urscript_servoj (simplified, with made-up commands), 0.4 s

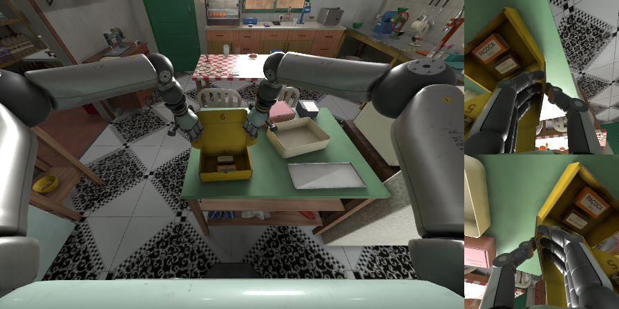R joints 104 19 -108 72 -69 13 16, 677 -95 190, 18 13 -98, -64 77 -1, 0, tips 0 -12 145, 23 2 146, 0 5 145, -23 5 147. L joints 104 31 -106 82 -71 8 22, 658 171 192, 19 -12 -97, 51 86 0, 0, tips 0 10 145, 23 -5 146, 0 -6 147, -23 -8 147. Torso joints 716. Base. Head 0 49. Camera 135 0 660, 66 0 -75, 0 -100 0
right: servoj([1.8191, 0.3333, -1.8863, 1.2649, -1.1961, 0.2235, 0.2804])
right: rq_move(255)
right: set_thumb([0.000, -0.012, 0.145])
right: set_index([0.023, 0.002, 0.146])
right: set_middle([0.000, 0.005, 0.145])
right: set_ring([-0.023, 0.005, 0.147])
left: servoj([1.8192, 0.5419, -1.8464, 1.4332, -1.2373, 0.1477, 0.3867])
left: rq_move(255)
left: set_thumb([0.000, 0.010, 0.145])
left: set_index([0.023, -0.005, 0.146])
left: set_middle([0.000, -0.006, 0.147])
left: set_ring([-0.023, -0.008, 0.147])
set_torso([0.716])
set_base([0.000, 0.000, 0.0000])
set_head([-0.0016, 0.8497])

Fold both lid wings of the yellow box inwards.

right: servoj([1.8085, 0.3399, -1.8486, 1.3680, -1.2204, 0.0900, 0.6580])
right: set_thumb([0.000, -0.001, 0.140])
right: set_index([0.023, -0.003, 0.144])
right: set_middle([0.000, 0.002, 0.144])
right: set_ring([-0.023, -0.003, 0.143])
left: servoj([1.8235, 0.5306, -1.8406, 1.5266, -1.2513, 0.0410, 0.7764])
left: set_thumb([0.000, -0.003, 0.139])
left: set_index([0.023, -0.001, 0.144])
left: set_middle([0.000, 0.001, 0.143])
left: set_ring([-0.023, 0.001, 0.144])
set_base([0.000, 0.000, 0.0005])
set_head([-0.0004, 0.8495])
